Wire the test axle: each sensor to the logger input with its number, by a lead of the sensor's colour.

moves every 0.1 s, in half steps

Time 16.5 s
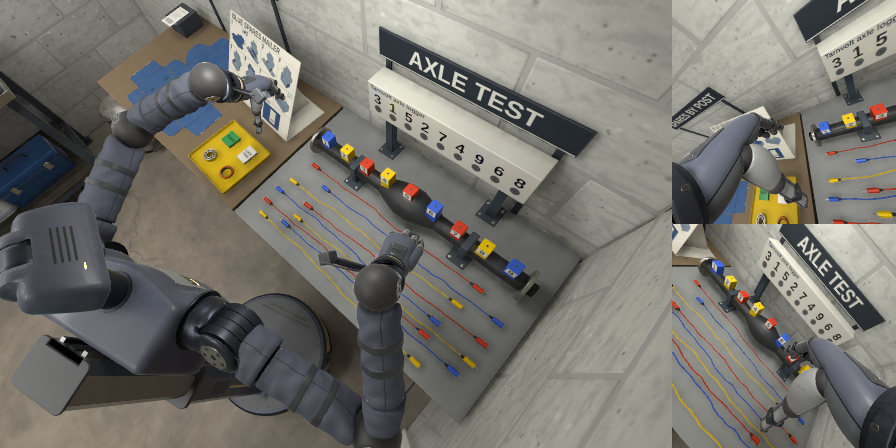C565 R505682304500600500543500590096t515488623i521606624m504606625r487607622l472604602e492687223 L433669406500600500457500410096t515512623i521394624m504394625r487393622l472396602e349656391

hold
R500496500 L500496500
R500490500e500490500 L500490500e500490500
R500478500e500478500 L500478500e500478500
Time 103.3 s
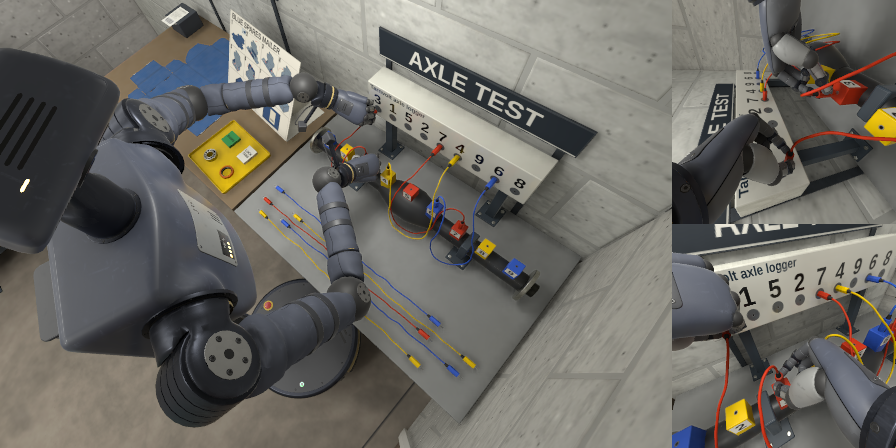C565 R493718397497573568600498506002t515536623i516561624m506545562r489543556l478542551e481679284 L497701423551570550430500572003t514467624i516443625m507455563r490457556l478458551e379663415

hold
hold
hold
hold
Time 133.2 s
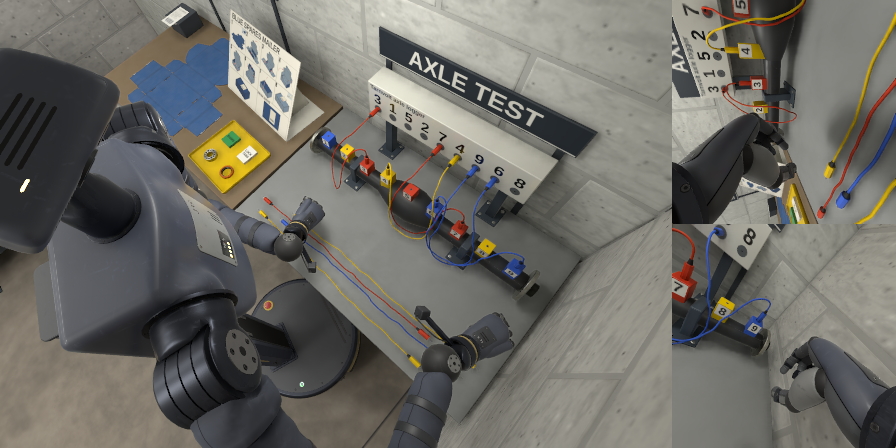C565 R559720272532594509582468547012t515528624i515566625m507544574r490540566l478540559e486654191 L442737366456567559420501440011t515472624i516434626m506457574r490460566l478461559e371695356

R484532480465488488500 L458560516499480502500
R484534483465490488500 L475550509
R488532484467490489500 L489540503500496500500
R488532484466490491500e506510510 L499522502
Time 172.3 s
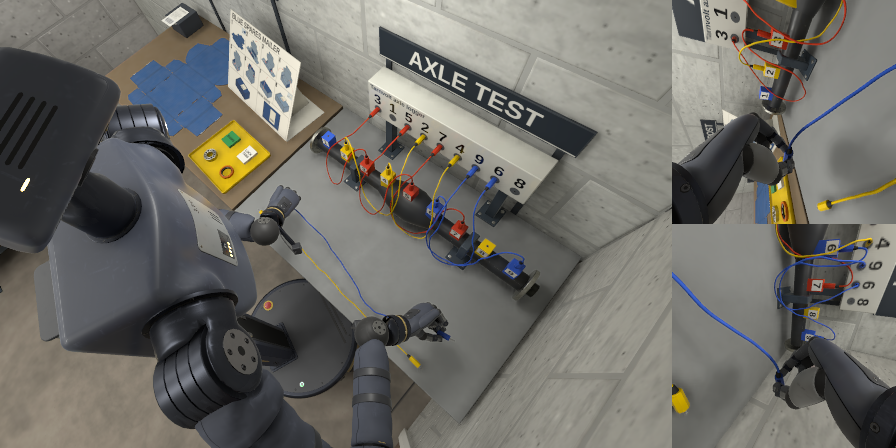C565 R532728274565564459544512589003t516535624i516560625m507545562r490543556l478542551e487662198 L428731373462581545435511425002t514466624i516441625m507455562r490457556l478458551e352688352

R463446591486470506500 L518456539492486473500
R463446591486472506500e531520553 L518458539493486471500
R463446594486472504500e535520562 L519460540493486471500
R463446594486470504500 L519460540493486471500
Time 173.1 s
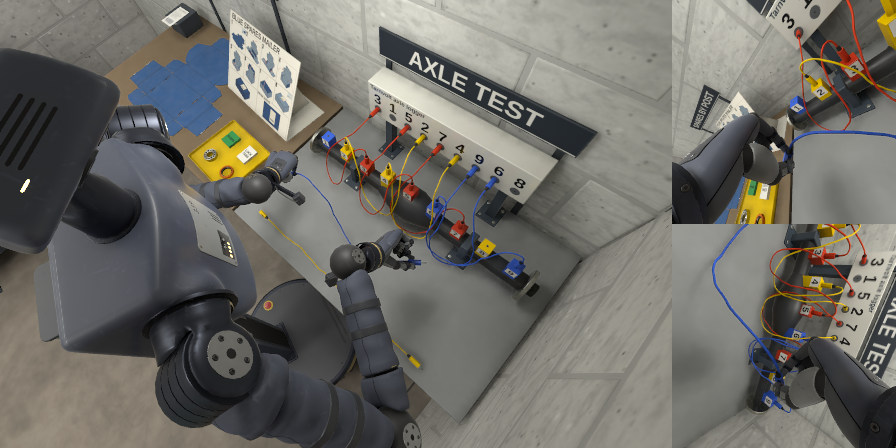C565 R516706314574563476502533594003t516535624i516560625m507545562r490543556l478542551e500670226 L437714389492595529460523411002t514466624i516441625m507455562r490457556l478458551e351687357

R470458599499472506500 L522468544493486471500
R473464601504472505500t500508498i501492498 L524470545493486471500
R477470603509472505500t500511497i502490497e518492573 L524474545493486471500
R479474602513472505500t500513496i502488496 L524474545493486471500
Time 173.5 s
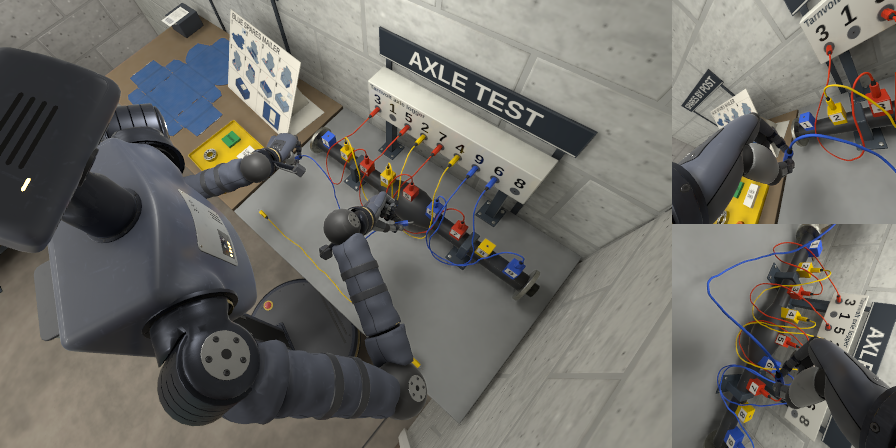C565 R511698336575566493481531593002t515535624i516560625m507545562r490543556l478542551e504670244 L443708399510597523475524406002t514466624i516441625m507455562r490457556l478458551e353688360

R479476602515470506500t501514495i502486495 L525478547492486473500
R478478604515470506500t502516494i503484494 L525480547490486472500
R480476605515472506500t502517493i503482493 L526482548491486470500
R480476605515472506500t502517494 L525482547493486471500
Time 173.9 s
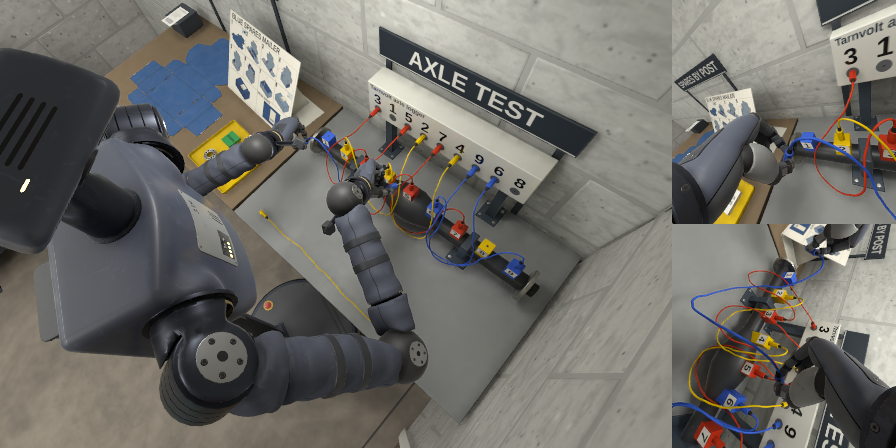C565 R506693360571569515461521590001t515536624i516560625m507545562r490543556l478542551e506668258 L449704409528594518490522403002t514466624i516441625m507455562r490457556l478458551e357690361

R481478603515470506500 L525482547493486471500e521508511
R481478603517470507500 L526484545493486471500
R483478604517470507500 L527488546493486471500
R483480604515472506500 L527496544493486471500
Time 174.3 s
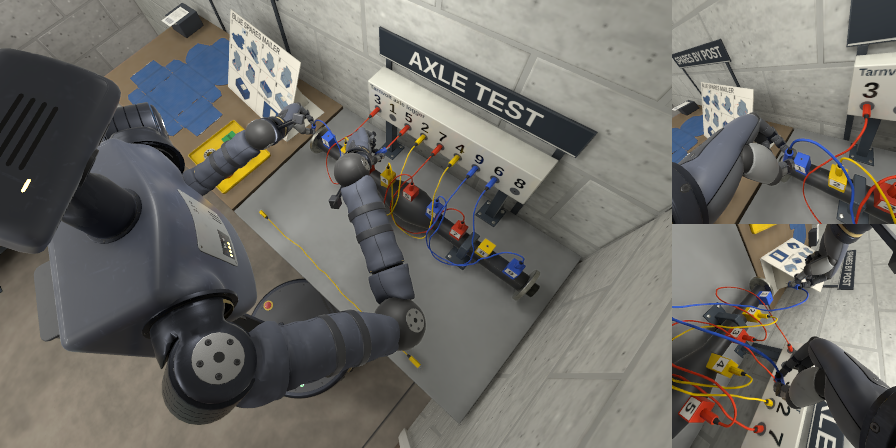C565 R501688383562569537442509581001t515536624i516559625m507545562r490543556l478542551e506664271 L455700419545588517504517401002t514466624i516441625m507455562r490457556l478458551e362692362

R490496604512472507500 L525510543492486473500
R502520603512472507500 L522528539492486473500
R517542586510478503500 L517544532493488476500
R527558564506486501500 L513558518494492481500i502509497
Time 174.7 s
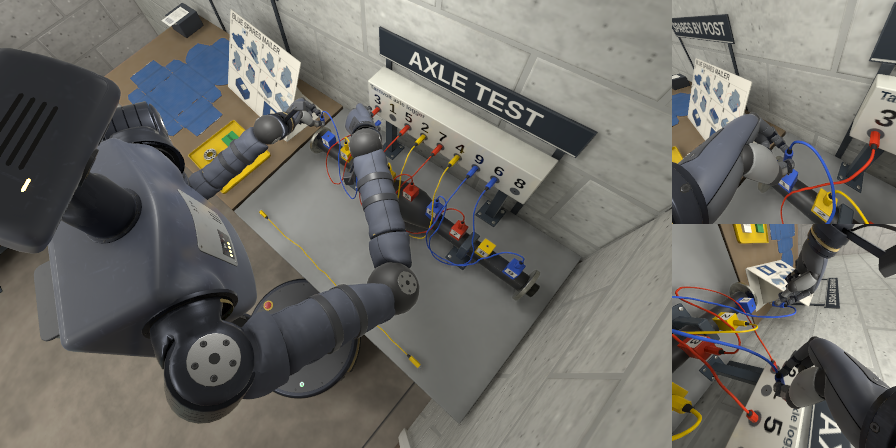C565 R501691405551567553427501569001t515536624i516559625m507545562r490543556l478542551e503658286 L460705427560578517516509402002t514466624i516441625m507455562r490457556l478458551e366694359

R530560541504492502500e492474541 L507556508498494487500t502489497i502511497e494498486
R528550524502494501500e496474532 L504544502499496493500t502491497i501509497e486494506
R520532513e496486520 L500528500500498496500t502492498i501507498e485494515
Rt502514495i503486495 Le491496509
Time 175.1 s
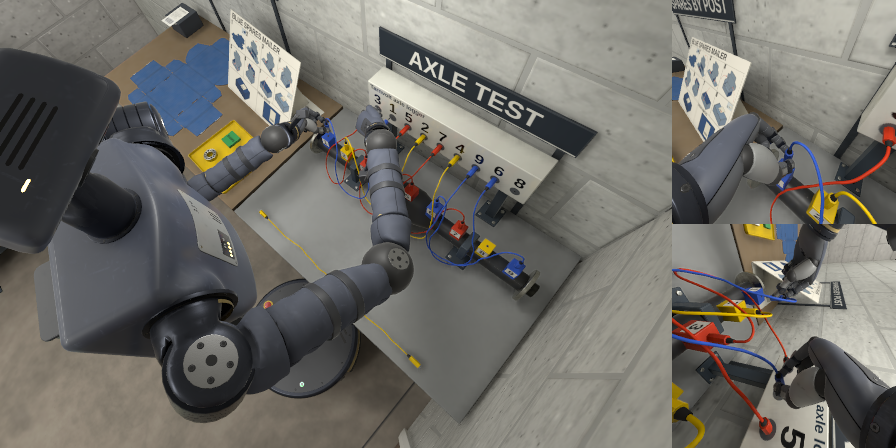C565 R506701412548567557424500565001t515536624i516559625m507545562r490543556l478542551e502653293 L462715428565574517519506402002t514466624i516441625m507455562r490457556l478458551e365693358

Rt501508497i501491497
Rt501506498i501493498
R502502496 L500500500
L500500500
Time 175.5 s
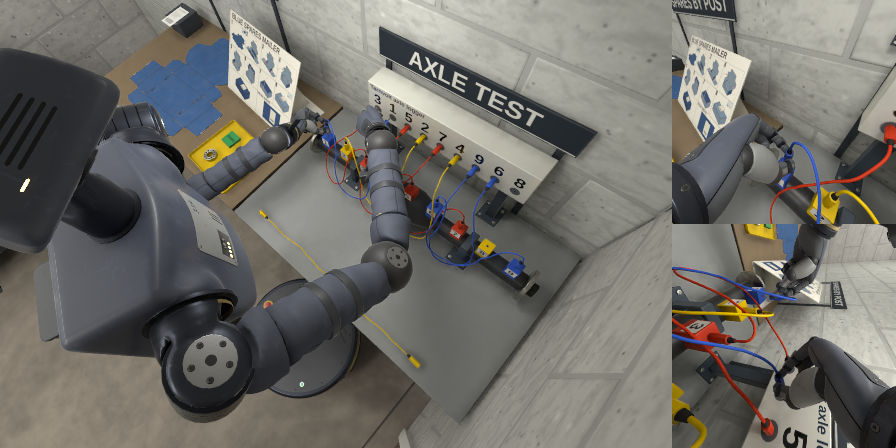C565 R506702412548567557424499565003t515535624i516559625m507545562r490543556l478542551e501653293 L462715428565574517519506402003t514466624i516441625m507455562r490457556l478458551e364693359

Ri501493498
hold
L498500499497500501500
R504498502493502505500 L496504500496500500500
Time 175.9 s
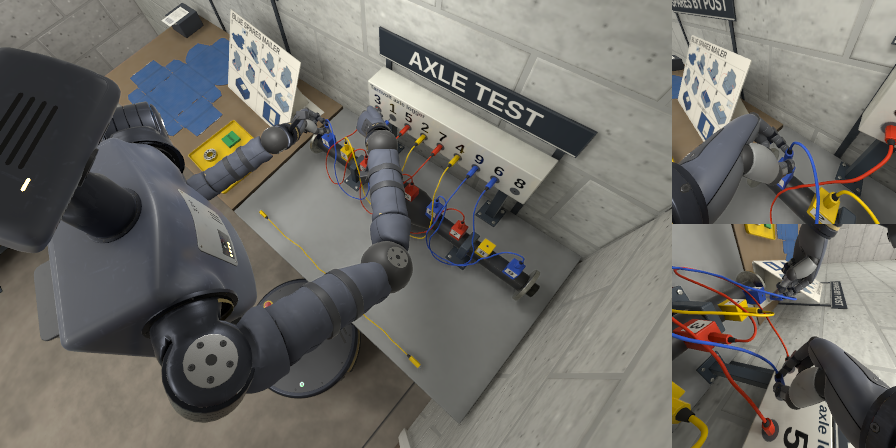C565 R506702412548567557424500565003t515535624i516559625m507545562r490543556l478542551e501653293 L461715428565574517519505402003t514466624i516441625m507455562r490457556l478458551e364693359

R507496504488502510500 L494508503495500497500
R508496506 L495512502
R505498507498500504500e499488511 L497510501498500499500
R504500505e502486508 L498508499
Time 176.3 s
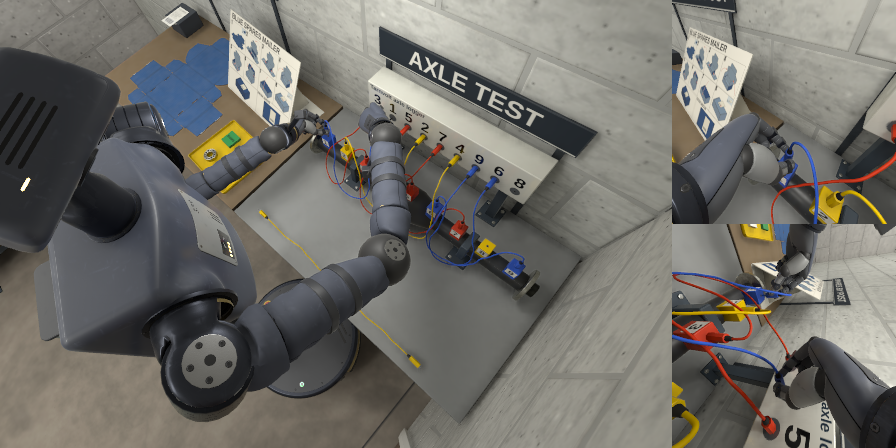C565 R507702413545572552425499566003t515535624i516559625m507545562r490543556l478542551e501651296 L460717429566574515520503402003t514466624i516441625m507455562r490457556l478458551e363692359

R505498503e502488508 L501506498
R505500503 L501506498
R504500505 L501504498
R501500503 L500504500
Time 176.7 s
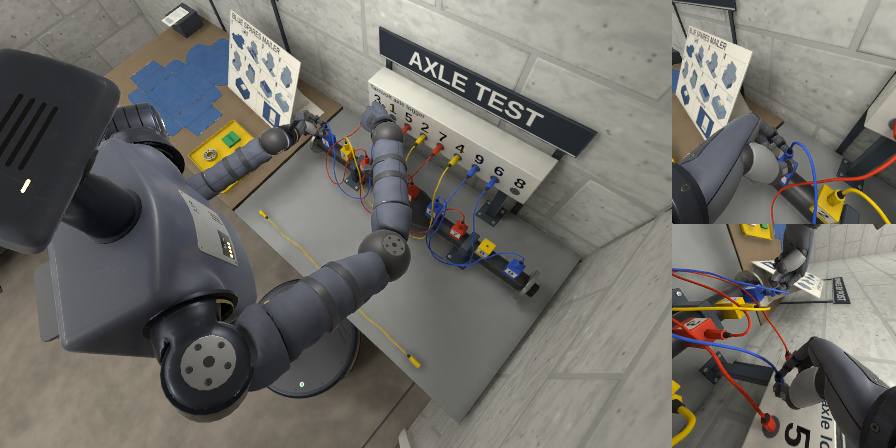C565 R509702414545572553425499566003t515535624i516559625m507545562r490543556l478542551e500649297 L461718429566574515520503402002t515466624i516441625m507455562r490457556l478458551e363692358

hold
hold
Lt501491497i500508497
Lt502488496i501512496
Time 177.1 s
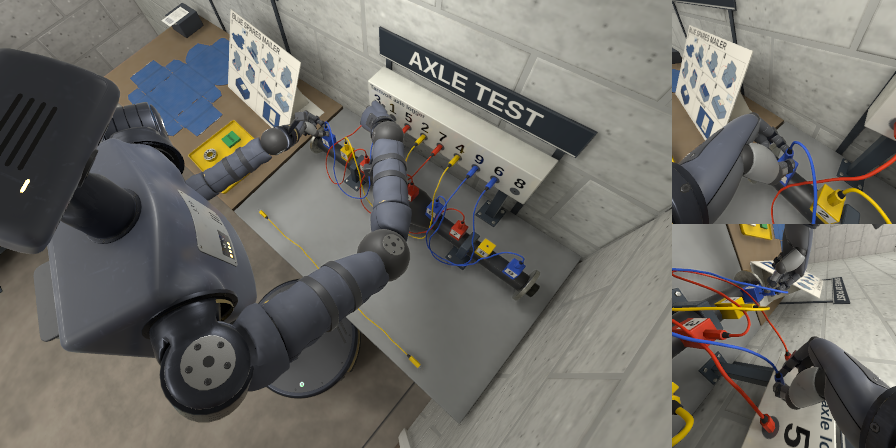C565 R509702414545572553425499566003t515535624i516560625m507545562r490543556l478542551e500649297 L460718429566574515520503402002t515466624i516441625m507455562r490457556l478458551e363692358

R503500504t501508498i501492497 L500506500499500502500t502484494i502515494
R508500506t501509498i502491497 L502510501t502487495i502513495
R509502509 L502514501497500501500t501489497i502511497
R510504510t500511497i501491497m500500501 L502518501t501487496i502512496
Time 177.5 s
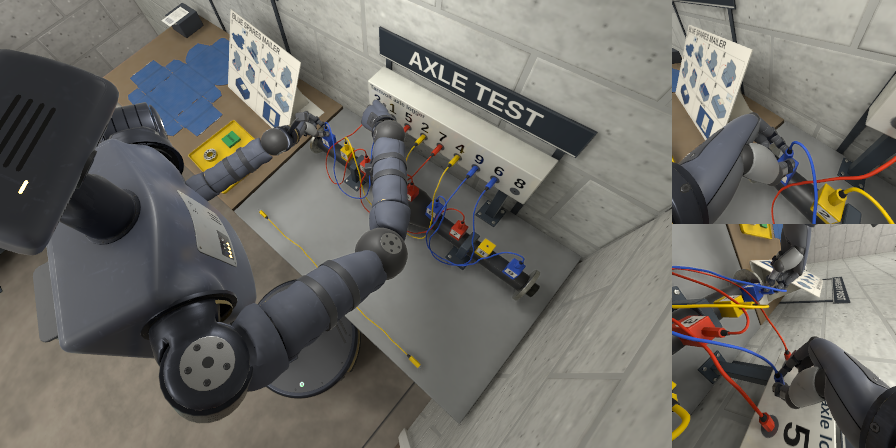C565 R509702414545572553425499566002t516535624i516559625m507545562r490543556l478542551e499650299 L460720429565574515520502402002t515465624i516442625m507455562r490457556l478458551e364693358

Rt500513496i501488496 Lt502484495i503515495
Rt500515495i502486495 Lt502482494i503517493
R507500504t500517494i503484494 Lt501480493i503519492
Rt500519493i503482493 Lt501480492i503520491
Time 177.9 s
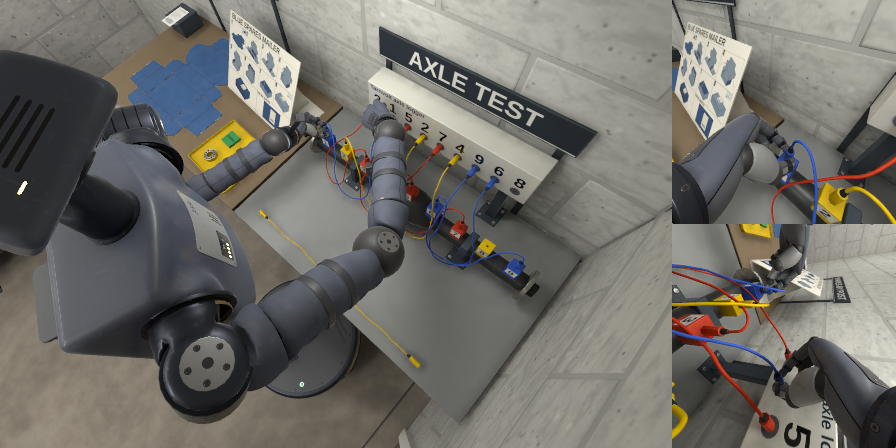C565 R510702415545572553425499566002t517535624i516559625m507545563r490543556l478542551e499650299 L461720429565574514520502402001t516465624i517442625m507455562r490457556l478458551e364693358

R505500503t500515495i502485495 Lt500484495i501515494
R500500500t500505499i501495499 L499502502t500495499i498506498
R496502498t500499500i500501500 L499494502500500500500t500501500i496499500
R492502494502500496500t500498500i500502500 L502488501502500501500t501502500i499498500
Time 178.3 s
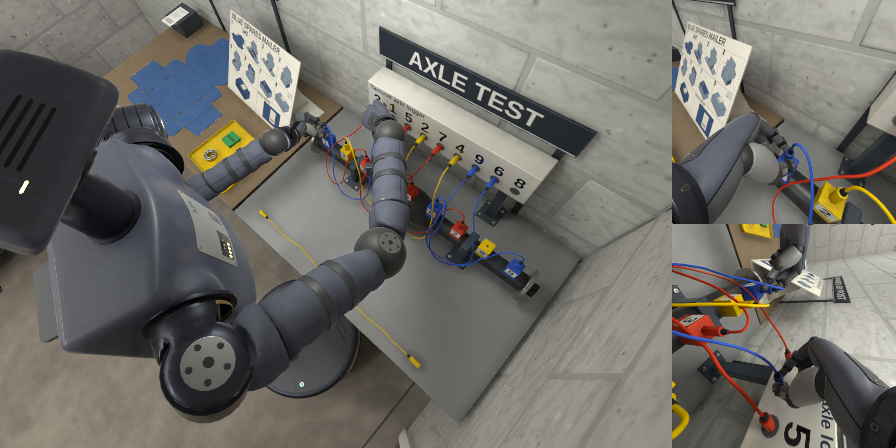C565 R509702415545572553425499566003t516534625i516560625m507545563r490543556l478542551e499650299 L460720429565574514519501402003t515467624i518441625m507455562r490457556l478458551e363693358

R488502489506500494500t501498500i500502500 L504482500504500500500t501502500i499497500
R485502485506498492500t501499500 L505476498504500500500
R486502488506498494500 L504480497504500500500i500499500
R492502494505500496500i500499500 L503488499t500501500i500499500m500501503r500501502l500501502
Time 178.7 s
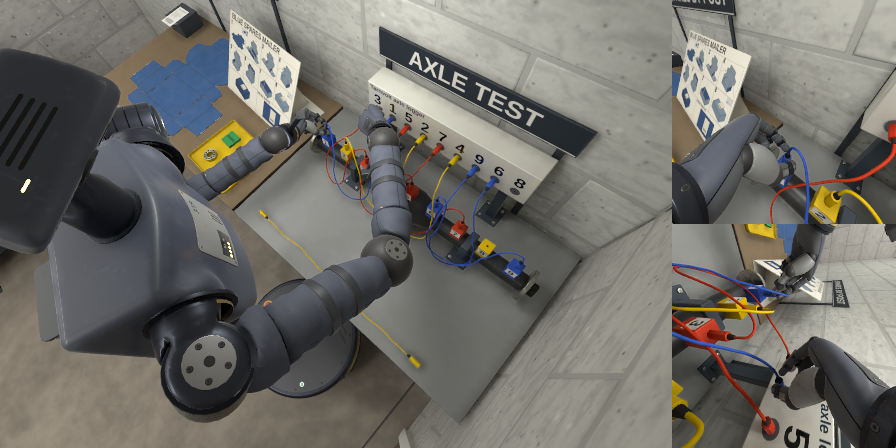C565 R507702412548568556424500565006t517532625i516562625m507545563r490543556l478542551e502651295 L461716429565574516520504402006t516468624i517438625m507455562r490457556l478458551e364693358

R496502498t500498500i499500500m500499503r500498502l500499502 Li499499500m500502507r500501504l500501503
Rt499498500i499501500r500499503l500499503 Li499498500m500501509r500503505l501502506
Rm500499507r500498507l501498506 Lt499501500i499499500m500502504r500501506l500501504
Rt498505500i500497500m499500509r500499509l501498507 Lt499496500i499503500m499499505r500501506l501501505
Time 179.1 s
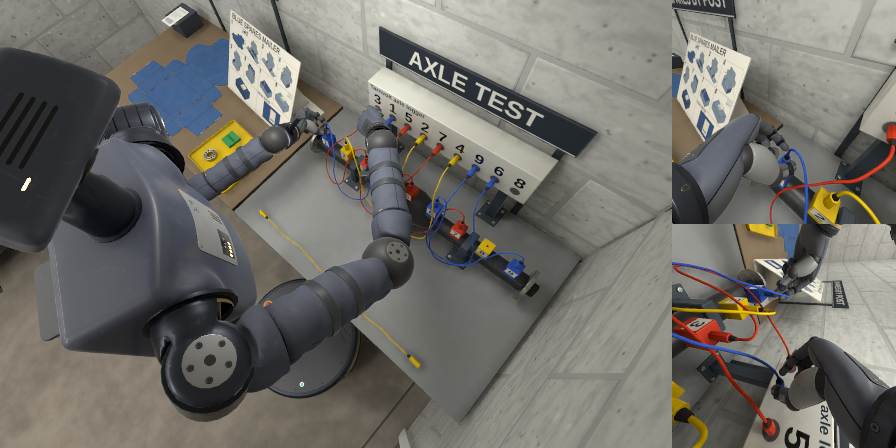C565 R507703412549567556424500565008t516530625i515563625m507544567r490541559l478540554e502651294 L462716429565574516520505402007t516469624i516437625m507457571r490460562l478460556e364693358

R496500498t499506500 L500498500t500495500i500504500m499499504
R496504500499498502500i501496500m500500504r500500503 L501496503502500501500t500495500i500504500
R496504503t500501499i501495500 Lt500495500i501505500
L502502501t500496500
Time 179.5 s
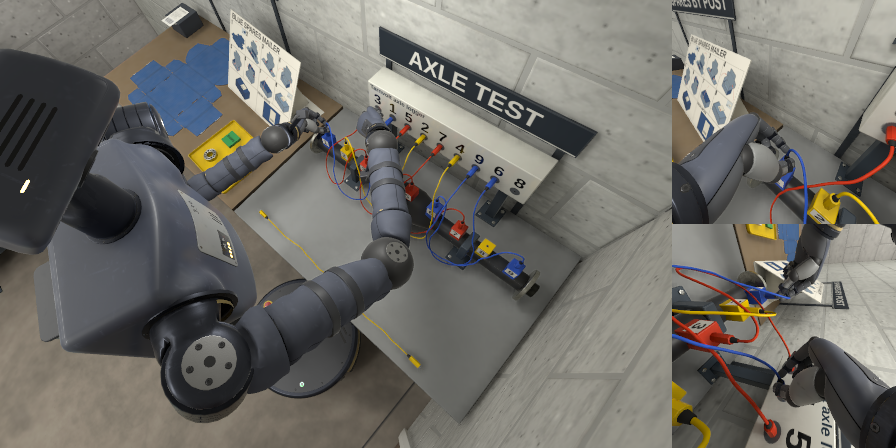C565 R506703412548567556424500565001t515535625i516558625m506543574r490540566l479539559e502651294 L462715429565574517519505402000t515464625i516441625m506456574r490460566l479461559e365693358

R503498506i500495500 L499508502t500499500i501505500
R509494509t500499500i500495500 L496514503497500501500t500499499i500501499
R516496513501502498500t500501500i500499500 L496522503496500503500t499494498i500505498m500500499r500500499l500500499
R520498518t499506499i501496498m500500499r500500499l500500499 L497532505495498504500t499489497i501508497m500500497r500500497l500500497
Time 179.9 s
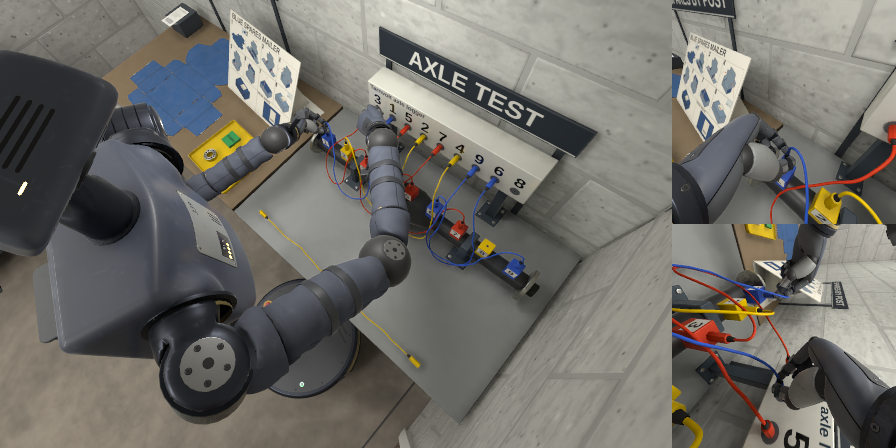C565 R507702413548567556424500565001t517533624i516554626m506543574r490540566l479539559e501651296 L461716429565574517519505402000t517463624i516443625m506456574r490460566l479461559e365693359

R527502521t498508498i501495497m500500497r500500497l500500498 L501540507t498489496i502511496e503500504
R532506524500502500500t497508498l501500497 L502544508494500506500t498489496m500500497r500500497l501499497e502500505
R533508527t498507498i501494498m500500497r500500497 L502550508494500508500m500500497r500500497e505502503
R539508532501504498500t497508498m500500497r500500497l501501498 L503560511492498507500m500500497l501499498e507504499
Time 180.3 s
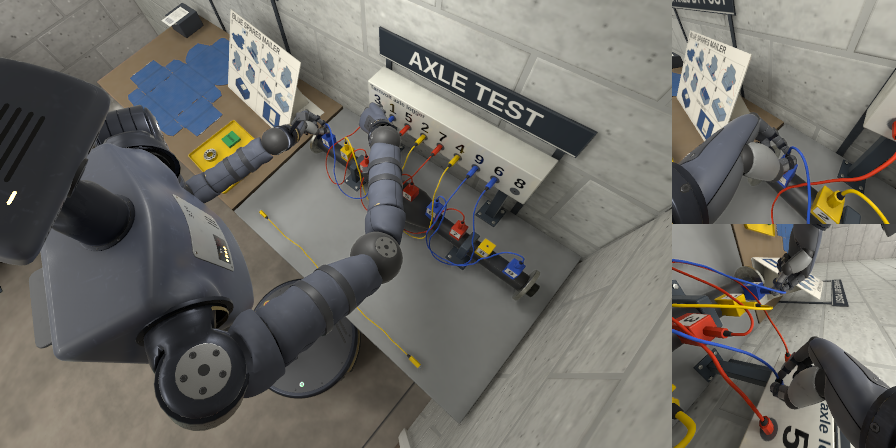C565 R509702415549567556424500566003t519533624i516557626m506544571r490540563l479539557e498651299 L461718429565575516519505402000t520462624i518445625m506456570r490460562l479460555e365693360

R537512536i501489497m500500497l500501498 L505568512491498509500m500500497r500500497l500500498
R531514528498502499500t499509497i501487496m500500497r500501497l500501498 L504576509490498510500t495490497i500505498m500500497l500500498
R521510516t500511497i502487495m500500497l500500498 L502546508t492489497i500508497m500500497r500499498l500500498
Rt497513496m500500497r500501497l500501498
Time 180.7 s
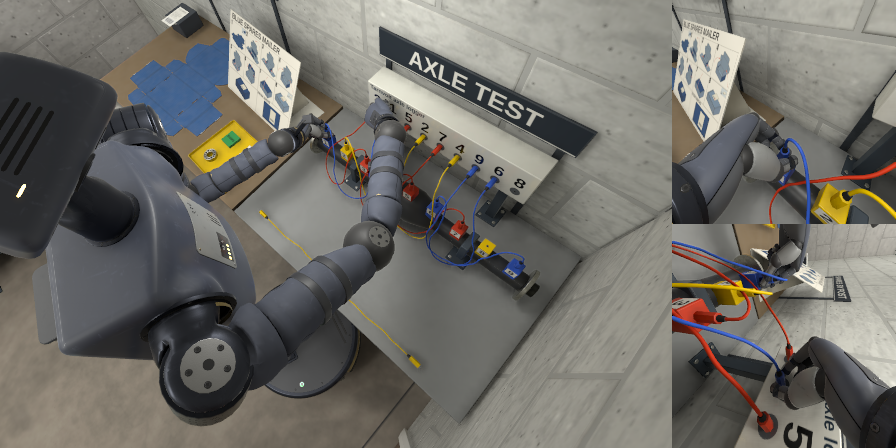C565 R512703418549567556425500566002t519533624i516555626m507544567r490541560l479540554e494651303 L462724430563576515520502402000t522463624i518448623m506456566r490460559l479460553e367694360

Rm500500497l500501498 Lt495488496i500506498m500500497r500499498l500499499
R519506510 L493528505494500506500
Rt497511497m500501498r500501498l500501498
Lm500499499r499499499l500499499
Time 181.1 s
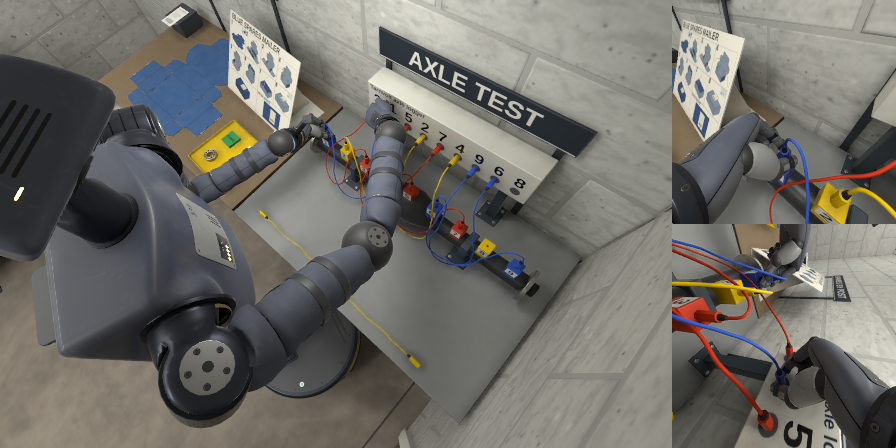C565 R512703418549567556425500566001t519534624i517556625m507544564r490542557l478541552e494651304 L463724430563576514520502402000t521463624i518447624m506456564r490459557l478459552e367693360

R518504509 L494526503t496491497i500505498
R507502504 L496510503498500504500t499497499i500502499m501500500r500499500
R497500496500500500500t498509497i501491497 L498492499500500500500t500501500i500499500m500501501r501501501l500501501
R496498495499498502500t499503499i500497499e516492486 L498488499t500502500i500498500
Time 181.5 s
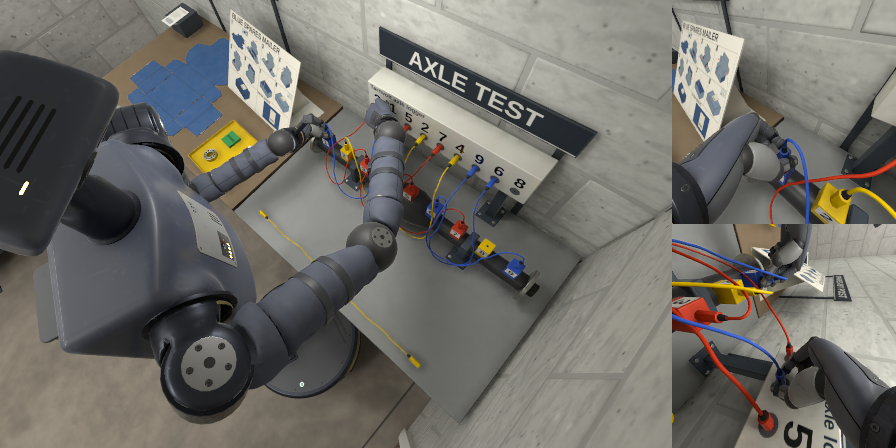C565 R512703418549567556425500566002t519533624i517556625m507545563r490542556l478542551e496651301 L463724430562577514520502402000t521464625i517447624m507456564r490458557l478458551e367694359

Rt500499500i500501500 L498490499t500503500i500497500
Rt501498500i500502500 Lt500504500i500495501
Rt501497500i500503500 Lt497507500i499492501m500501504r500501502l501501502
Rt501496500i500504500 Lt495506500i498492501m500500504r499499505l501502503
